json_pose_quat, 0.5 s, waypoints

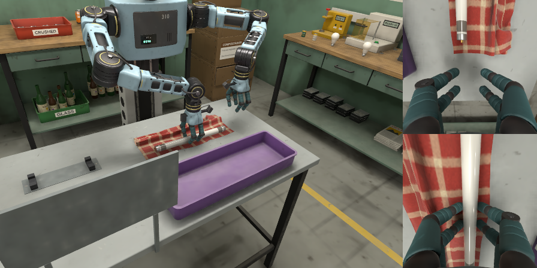R 427 2 19, 0 0 -100, 100 1 0, 21, tips 19 -18 131, 19 19 131, -19 19 131, -19 -19 131. L 409 241 101, 0 0 -100, -100 0 0, 36, tips 18 26 131, 19 -26 131, -19 -26 131, -19 26 131. Base. Camera 1205 -506 673, -67 48 -56, 54 84 6
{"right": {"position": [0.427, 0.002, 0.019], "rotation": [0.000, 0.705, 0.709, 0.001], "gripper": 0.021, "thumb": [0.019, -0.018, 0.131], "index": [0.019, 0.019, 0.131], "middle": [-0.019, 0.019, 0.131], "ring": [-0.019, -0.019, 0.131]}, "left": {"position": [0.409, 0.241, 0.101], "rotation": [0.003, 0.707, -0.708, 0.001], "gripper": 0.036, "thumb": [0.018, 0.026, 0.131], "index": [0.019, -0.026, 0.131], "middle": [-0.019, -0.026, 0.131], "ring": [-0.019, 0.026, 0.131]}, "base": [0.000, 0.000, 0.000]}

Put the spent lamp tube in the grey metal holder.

{"right": {"position": [0.425, -0.023, 0.081], "gripper": 0.006, "thumb": [0.018, -0.006, 0.127], "index": [0.019, 0.001, 0.124], "middle": [-0.019, 0.001, 0.124], "ring": [-0.019, -0.004, 0.125]}, "left": {"position": [0.409, 0.242, 0.101], "rotation": [0.002, 0.707, -0.708, 0.000], "thumb": [0.018, 0.025, 0.131], "middle": [-0.019, -0.025, 0.131]}}
